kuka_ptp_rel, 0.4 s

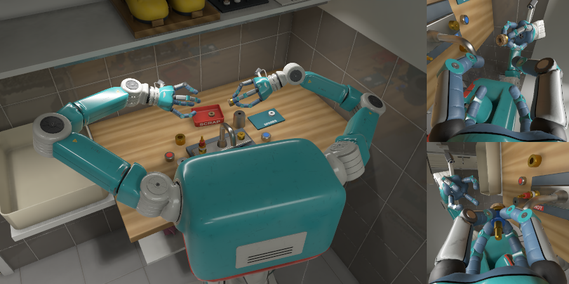R joints 65 61 -38 117 -63 48 16, 422 -63 1068, 5 92 -39, -68 -25 -69, 14, tips 0 -12 123, 13 0 123, 0 15 124, -14 0 123. L joints 105 79 -92 114 0 40 -35, 410 95 1093, -6 -95 -32, 72 -26 64, 55, tips 0 35 123, 34 0 123, 0 -34 123, -34 0 123. Torso joints 352. Base. Camera -542 255 1857, 69 -17 -70, -24 -97 0

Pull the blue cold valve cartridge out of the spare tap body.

R: PTP_REL {A1 -8.59, A2 -3.48, A3 4.26, A4 4.13, A5 0.41, A6 -13.32, A7 -1.55}
R: GRIP(0.0)
R: SET_index({index_x -0.1, index_y 1.0, index_z -0.1})
R: SET_ring({ring_x 0.5, ring_y 1.0, ring_z -0.5})
L: PTP_REL {A1 -14.14, A2 -7.61, A3 11.96, A4 -2.24, A5 11.15, A6 -3.64, A7 -15.65}
L: GRIP(55.3)
